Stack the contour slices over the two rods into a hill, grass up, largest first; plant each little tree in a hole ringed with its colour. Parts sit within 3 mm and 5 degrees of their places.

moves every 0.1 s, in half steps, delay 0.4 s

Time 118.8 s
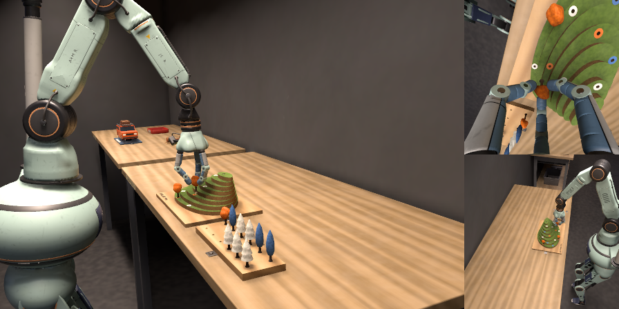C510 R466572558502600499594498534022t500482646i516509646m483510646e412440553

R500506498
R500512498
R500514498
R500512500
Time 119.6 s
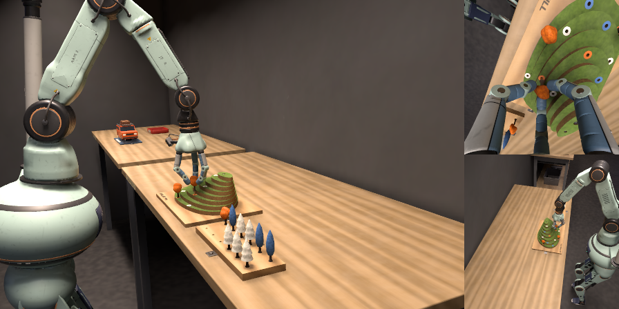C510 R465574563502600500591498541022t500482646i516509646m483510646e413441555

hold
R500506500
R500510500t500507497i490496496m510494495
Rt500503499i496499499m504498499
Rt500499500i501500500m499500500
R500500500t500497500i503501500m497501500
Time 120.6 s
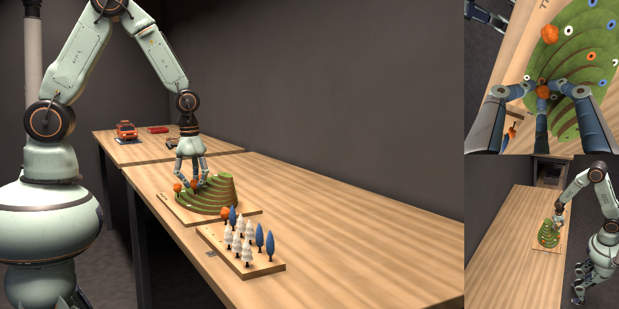C510 R465576563502600500591498541025t500480647i517510647m482510647e415442555

hold
hold
hold
R500498500
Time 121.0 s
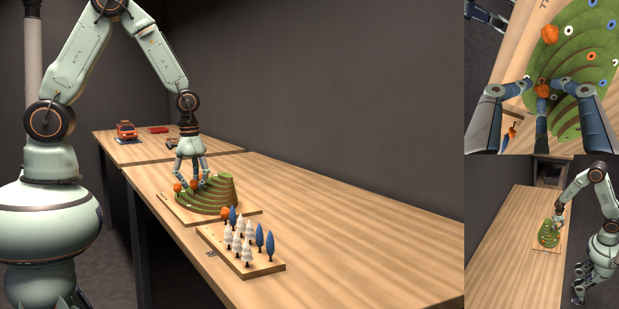C510 R465577563503600500591498541036t500474647i522513647m477513647e415442555

R500486500
R502474498500502500500
R508468486500508500500
R517468468500516500500
R531480441500530500500
R542494419500544502500
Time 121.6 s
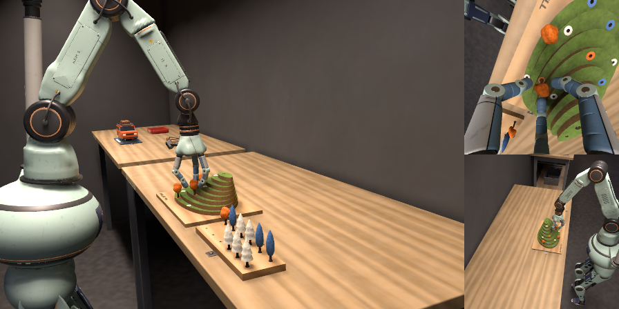C510 R465575563503600500591498541036t500474646i523513647m477513647e414442555

R550500405500552502500
R554500399500554502500
R552502397500554502500
R552506399500554500500
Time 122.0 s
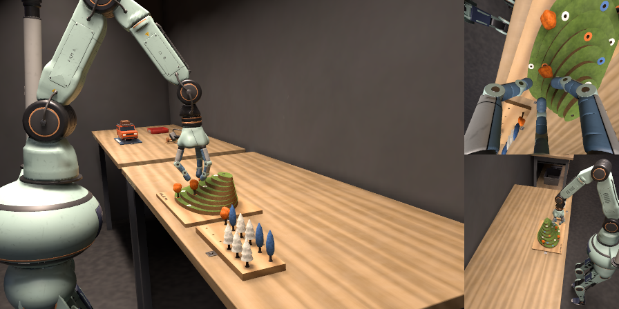C510 R468569556503600500596497529036t500474646i523513647m477513647e412440551

R546522409500548500500
R539540425500540500500
R527556449498528500500
R515558472498514500500
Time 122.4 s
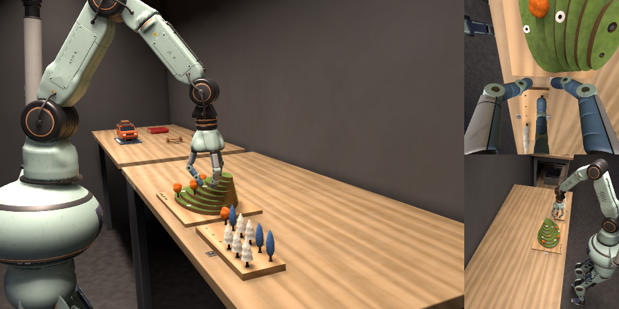C510 R480569534500600500599500489036t500474646i523513647m477513647e420445543

R506548490498506498500
R500532498
R500516502
hold
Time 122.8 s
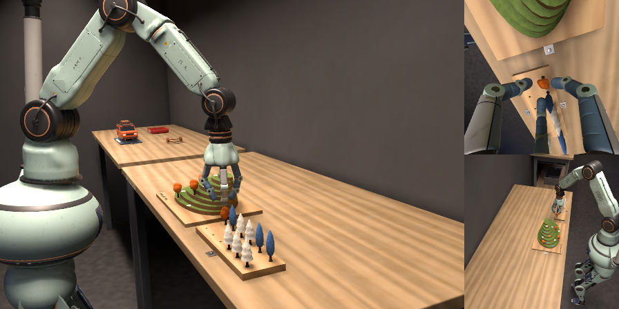C510 R489577518500600501591501459036t500474646i523513647m477513647e430453534

hold
hold
hold
Rt500504500i496498500m504498500
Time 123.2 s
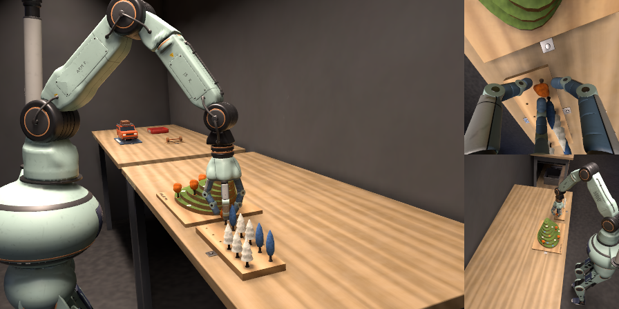C510 R490585517500600500590500456036t500474646i523513647m477513647e434457532

Rt500503499i495497498m505497498
R498498500t500503500i497498500m503498500
Rt500503499i495497498m505497498
Rt500499501i501501501m499501501
Rt500503499i496498499m504498499
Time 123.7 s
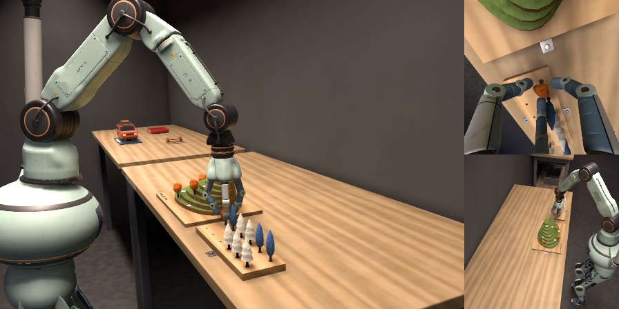C510 R490585517501600500590500457033t500476646i521512647m479512647e434457533

Rt500507498i492495497m508496497
Rt500511496i487493494m513493494
hold
Rt500509496i488494494m511493494
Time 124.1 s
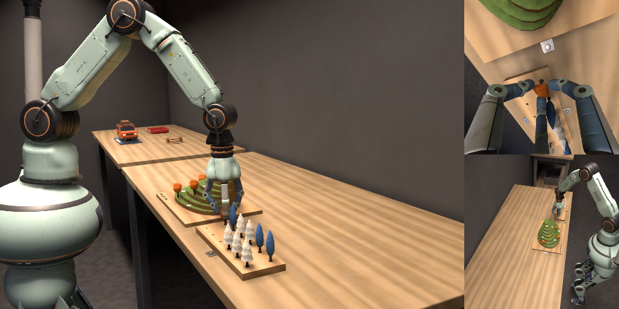C510 R490584517501600500590500457027t500478646i518510646m482510646e434457533

hold
Rm511492494
R500498500
R500486500
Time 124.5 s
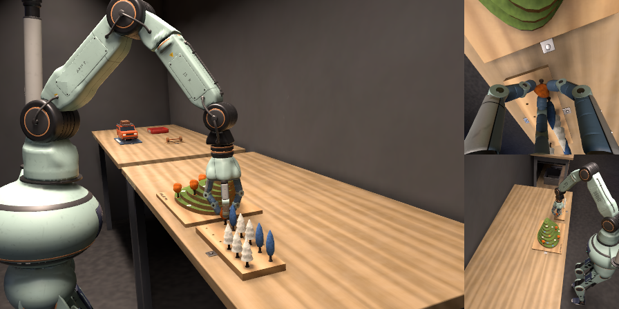C510 R490584517501600500590500457021t500481646i516509645m485510645e434457533

R500468502
R498446508
R494428518
R485424544
R477428572
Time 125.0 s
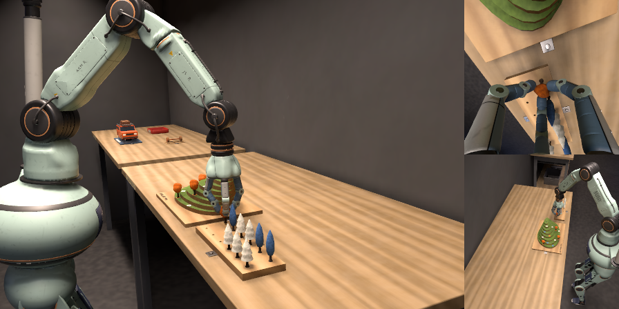C510 R490582517501600500590500457021t500481646i516509645m484509645e433456533

R470448595
R466472605
R464490611
R464498611502500502500
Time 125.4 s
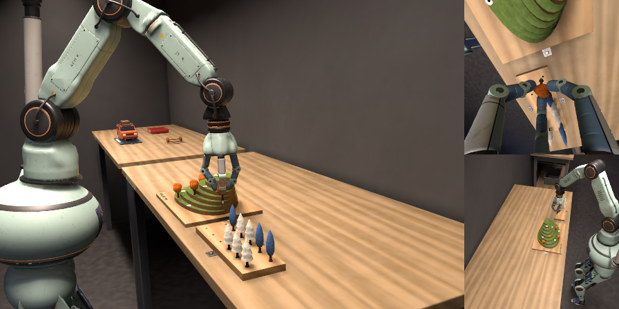C510 R487567524501600500590499457021t500481646i516509645m484509645e425448537

R464500611
R464500611
R464502611
R466506609
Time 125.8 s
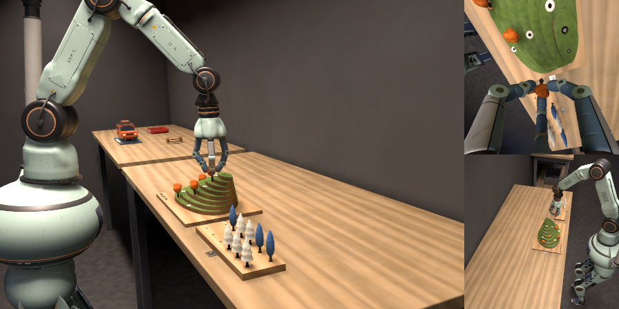C510 R479561547501600500590499457021t500481646i516509645m484509645e415441547

R470518599
R474532583
R483536556
R493528528
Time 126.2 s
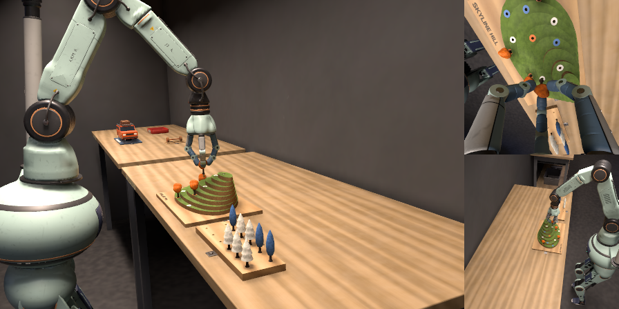C510 R471562571500600500590500457021t500481646i516509645m484509645e410439555

R496514510
hold
hold
R500500500
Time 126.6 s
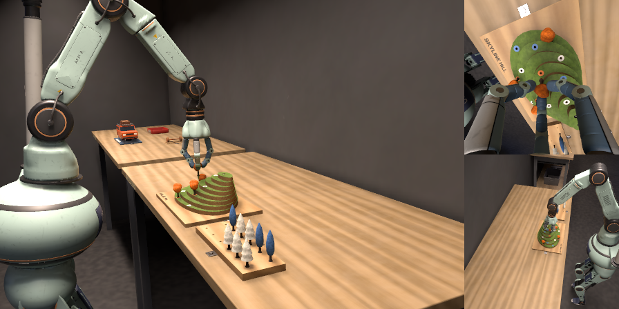C510 R466568587500600500590500457021t500481646i516509645m484509645e411441562

R500502500
R500506500
R500512498
R500514498
R502512500
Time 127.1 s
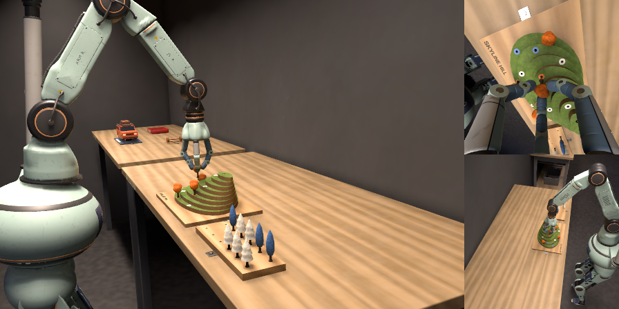C510 R466569587500600500590500457021t500481646i516509645m484509645e412442563

R500508500
hold
R500500500
hold
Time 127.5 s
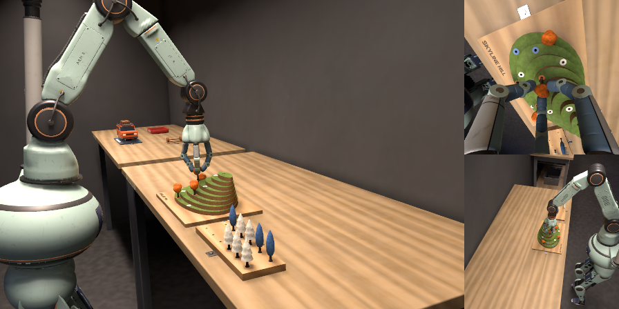C510 R466571587500600500590500457021t500481646i516509645m484509645e414443564

hold
hold
R500506500
R500510500t500507497i492495496m508494496
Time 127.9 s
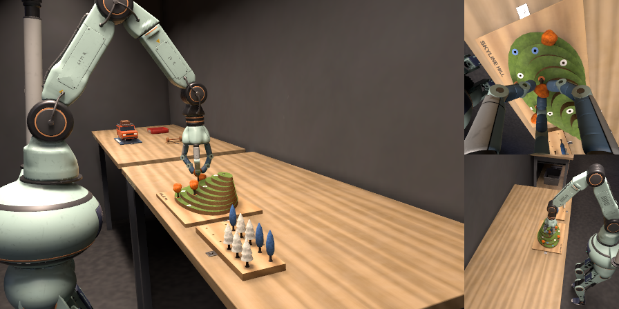C510 R466572587500600500590500457021t500481646i516509645m484509645e414443564

Rt500502499i497498499m503498499
R500502500t500499500i501501500m499501500
Rt500497500i503502500m497502500
Rt500496500i503502500m497502500
Rt500497500
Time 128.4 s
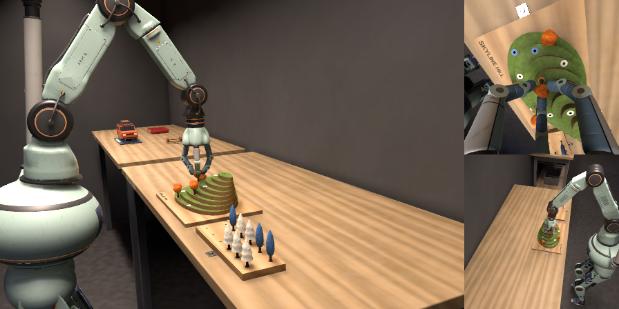C510 R466573587500600500590500457021t500481646i516509645m484509645e415444564

Ri503501500m497501500
Rt500499500i503501500
Rt500498501i503501501m497501501
Ri502501501
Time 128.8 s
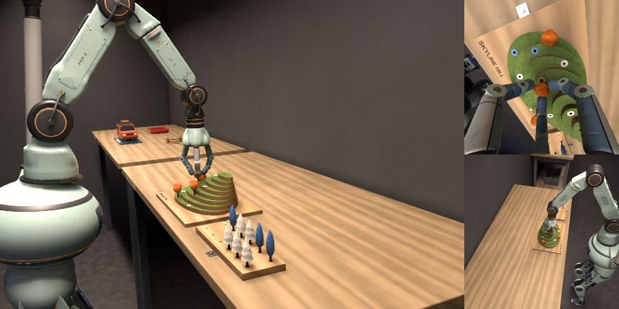C510 R466573587500600500590500457028t500477646i519511646m481511646e415444564

hold
hold
R500486500
R502470496
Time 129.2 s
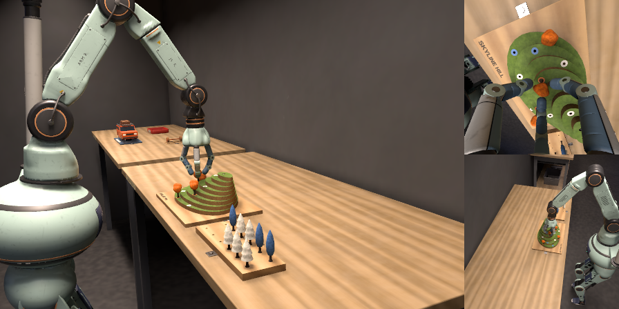C510 R466573587500600500590500457034t500475646i522512646m479512646e415444564

R506466480500496500500
R513470460500490500500t500502500i499500500m501500500
R525482430500484500500t500504498i495498498m505497498
R534494403500480500500t500503500i497499500m503498500
R540500389498478500500t500504499i496497498m505497498
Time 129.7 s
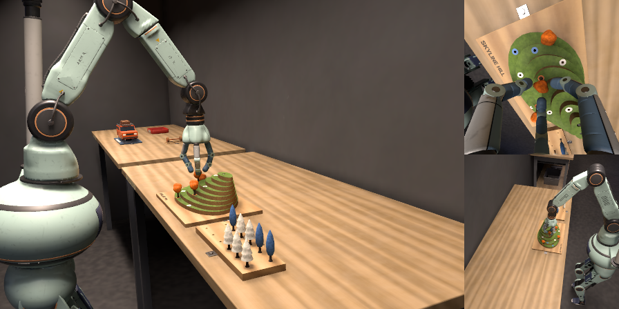C510 R466570587500600500590500457035t500474647i522512647m478513647e413443563

R542500383498476500500t500501501i500500501m500500501
R542500383498474500500t500503499i496498499m504498499
R540500381498474500500t500499501i502501501m498501501
R540500383498474500500i501500501m499501501
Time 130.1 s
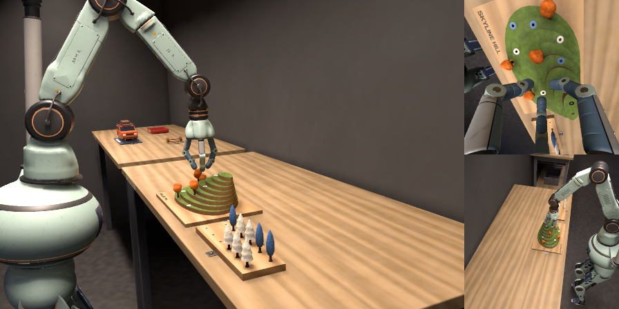C510 R471566573500600501594500467029t500477646i519511646m481511646e412441557

R542502381498474500500i502501501
R542500383498476498500
R542500383498476498500
R540500383498474500500
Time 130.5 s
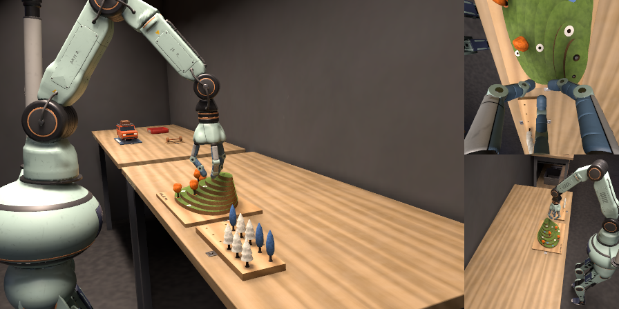C510 R480566547500600501599500485024t500480646i517510646m483510646e418443548

R540506385498474500500
R536524397498478500500
R532542411500482498500
R523558440500488498500
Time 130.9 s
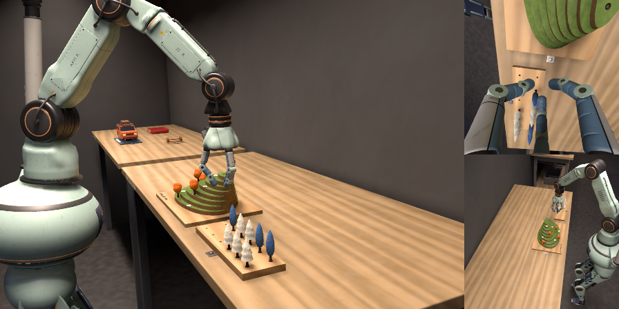C510 R490566521500600501600500504028t500478647i519511646m481511647e424448537

R511566468498492500500
R504554488
R502536498498500498500
R500518502
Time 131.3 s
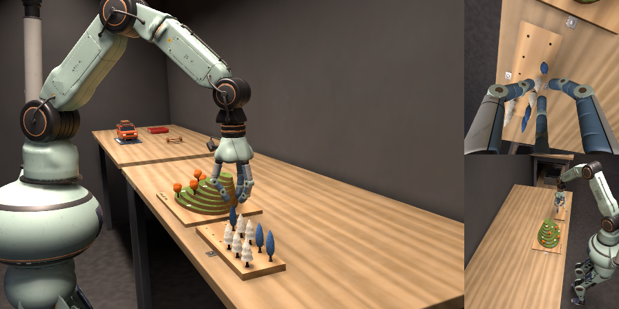C510 R498570498500600501598500522028t500478647i519511646m481511647e433458525

R500506502
hold
R500500500
Rt500507500i495497500m506497500
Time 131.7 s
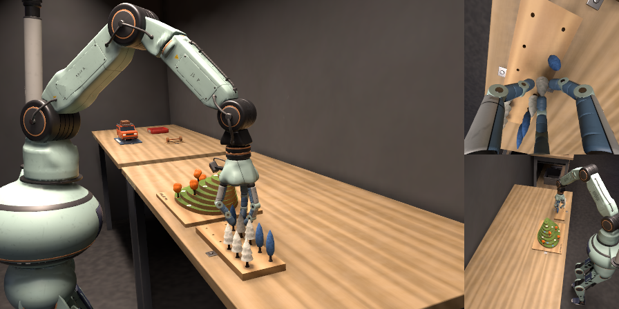C510 R500582494500600500597500525028t500478647i519511646m481511647e438465521

Rt500503499i498499499m502498499
Rt500506498i493496498m507496497
Rt500505500i496498500m505497500
Rt500503501m503498501
Rt500499500i499500500m500500499
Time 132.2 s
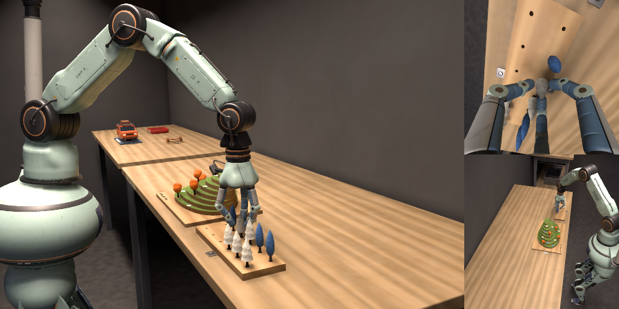C510 R500583494500600500597500525026t500479647i518511647m482511647e438465521

Rt500503497i494496496m506496495
Rt500508495i489494493m511494493
Rt500509495i489494493
hold
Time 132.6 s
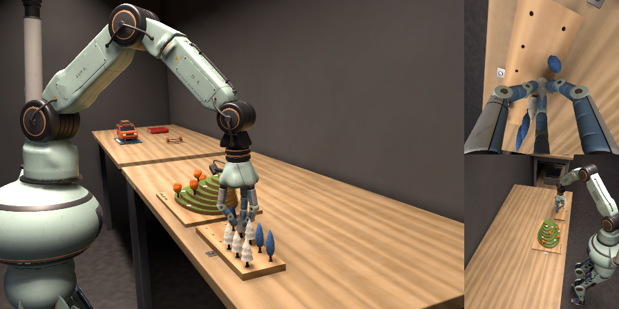C510 R500583494500600500597500525016t500485647i514508647m486508647e438465521

hold
R500484500i490494495
R500466500
R496442506500498500500
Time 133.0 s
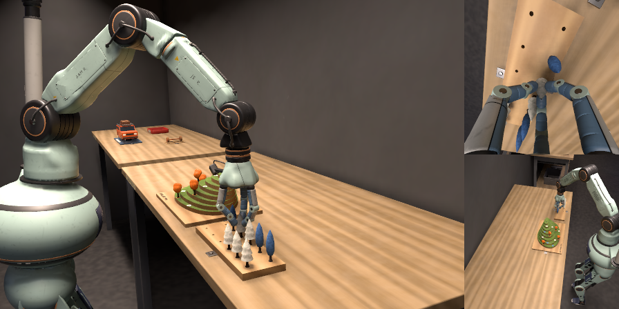C510 R500583494500600500597500525014t500485645i513507645m487507645e438465521

R490424516500494500500
R475418541500484500500
R459422567500476500500
R446442587500470502500
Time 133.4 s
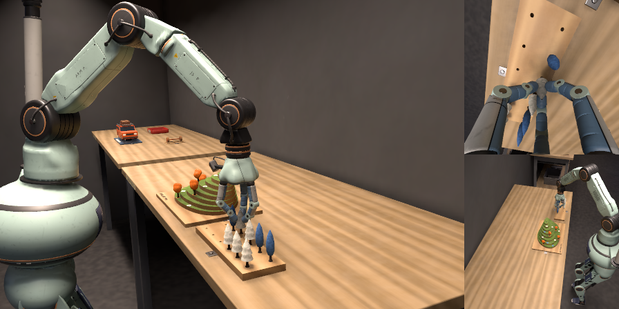C510 R500579494500600500597500525014t500485645i513507645m488507645e437463521

R440464597500466502500
R438484601502462502500
R438498601502462502500
R438504601500462502500
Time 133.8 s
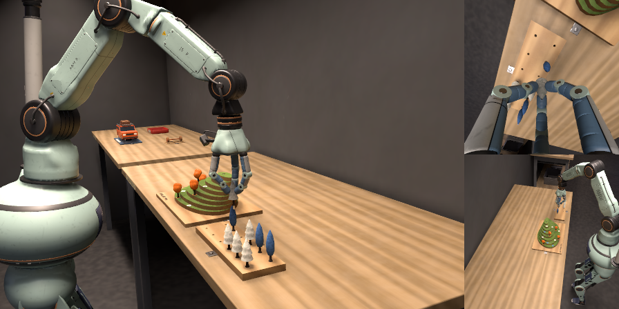C510 R494562502501600500594499535014t500485645i513507645m488507645e427451529

R438510601500464502500
R440530599502464502500t500507497m510493494
R442552595502466500500
R450566581502470500500
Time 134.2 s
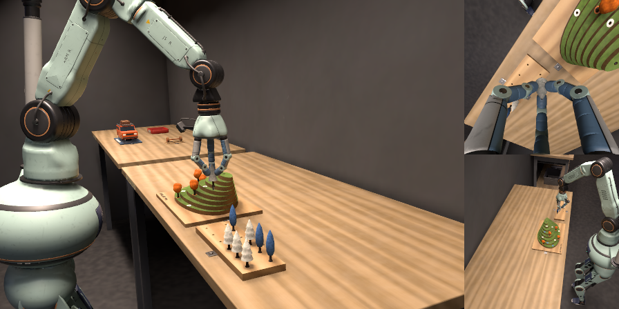C510 R480558524501600500580500559014t500485645i513507645m488507645e414441540

R459568565502476500500
R477552538502486502500
R490534516502494502500
R496518504
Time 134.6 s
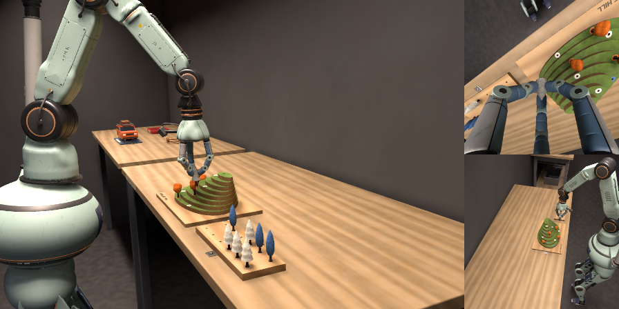C510 R467564546501600500561500579014t500485645i513507645m488507645e408438548

hold
hold
hold
R502506500
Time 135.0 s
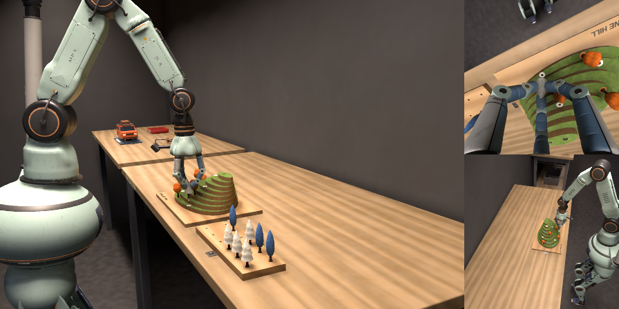C510 R461576555500600500551500586014t500485645i513507645m487507645e413441551

R502512500
R502514500
R500512500
hold
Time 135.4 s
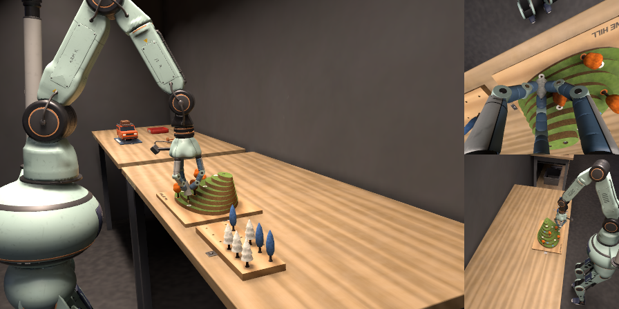C510 R460576555500600501551500586014t500485645i513507645m487507645e414441551

R500502500
hold
hold
R500506500
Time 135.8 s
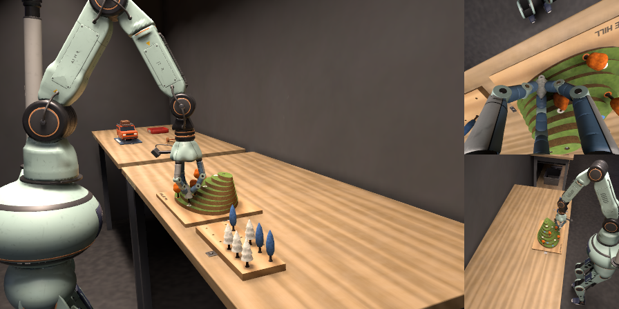C510 R461579555500600501551500586014t500485645i513507645m487507645e416442552

R500510502t500506497i492496496m508496496
R500508502t500502499i497499499m503499499
Rt500499500i501501500m499500500
Rt500497500i503502500m497501500
Rt500497500m497501500
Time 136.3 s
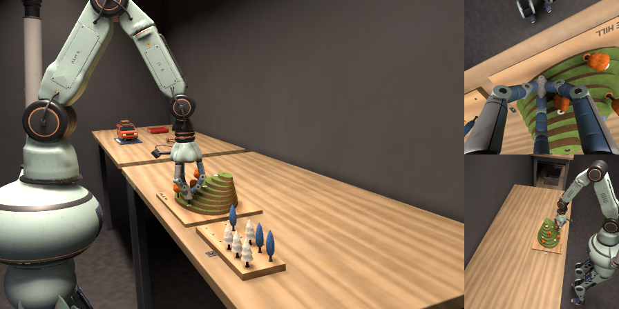C510 R461580555500600501551500586014t500485645i513507645m487507645e417443552

hold
Rt500498500i502501500m498501500
Rt500498501i502501501m498502501
Rt500498501i502501501m498502501
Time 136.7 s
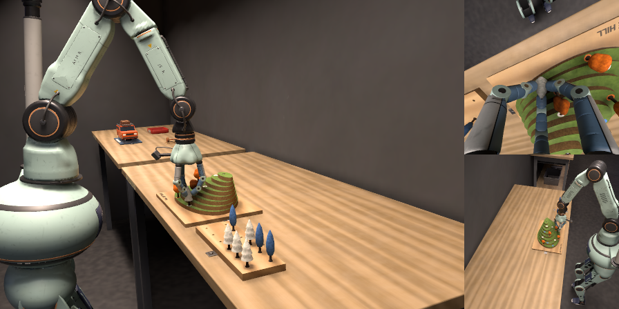C510 R461581556500600501551500586017t500483646i515508645m486508645e418443552

Rt500498501i502501501m498502501
hold
R500498500
R500484500i501501500
R502466496
R512448480500504500500
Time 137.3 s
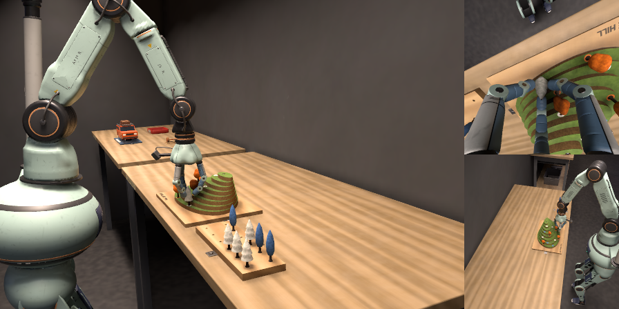C510 R461581556500600501551500586026t500479646i518510646m482510646e418443552

R523438460500510500500
R539448435500516500500
R552468413498520500500
R560486399498524500500
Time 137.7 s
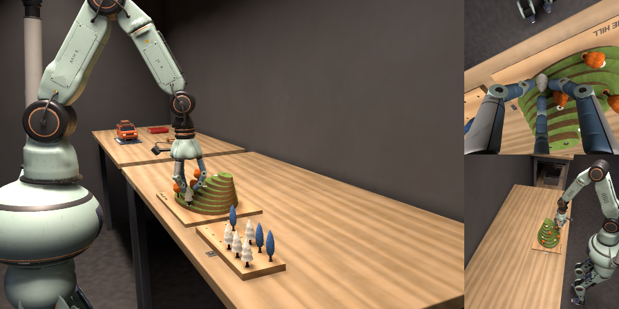C510 R461576555500600501551500586027t500478647i519511646m482511646e414441551

R562496395500526500500
R562502393500526500500
R562502393498524500500
R562500395498524498500
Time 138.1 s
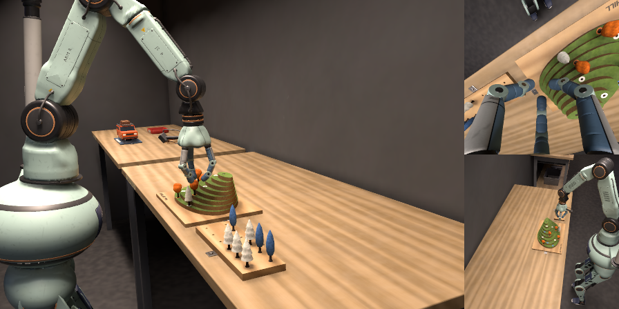C510 R471566539500600500562500578027t500478647i519511646m482511646e411439546

R562500395498526498500
R562502395498526500500
R560506397498524500500
R554524407498522498500
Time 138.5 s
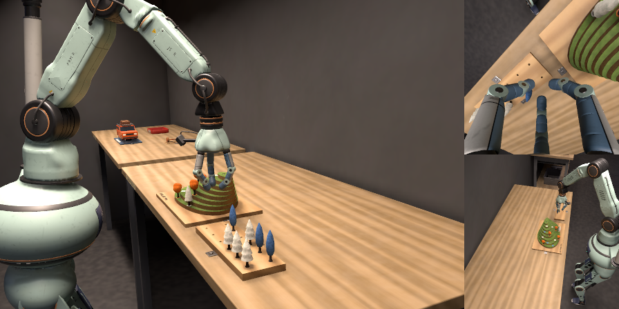C510 R485566515500600501576500565027t500478647i519511646m482511646e421446536

R546544419498520498500
R533558445498514498500
R519564472500508498500
R508554490
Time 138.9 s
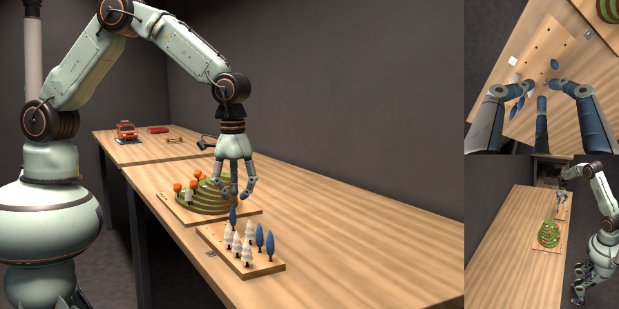C510 R498567493499600501587500549027t500478647i519511646m482511646e431456524

R502536498
R498518502
R498506502
hold
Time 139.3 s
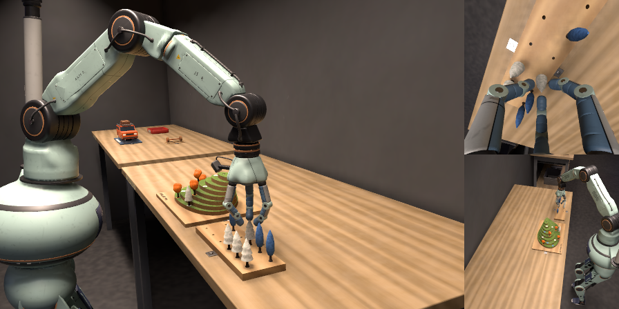C510 R505579482500600501591500541027t500478647i519511646m482511646e439469515

hold
R502500500t500502499i498499499m501499499
Rt500505498i494497498m506497498
Rt500510500i492495500m508495500
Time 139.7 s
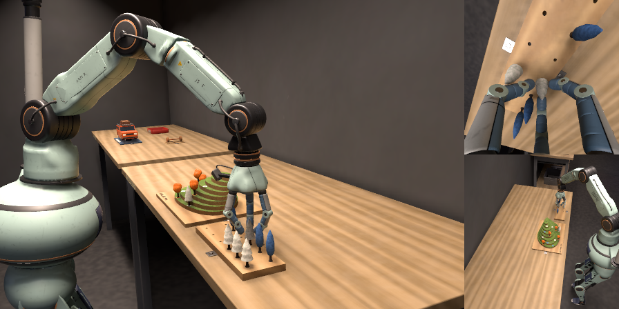C510 R505583482500600501591499541027t500478647i519511646m482511646e441471514

Rt500501500i499499500m501499500
Rt500504498i495497497m505497497
Rt500507495i490494493m510494493
Rt500508496
Rt500508497
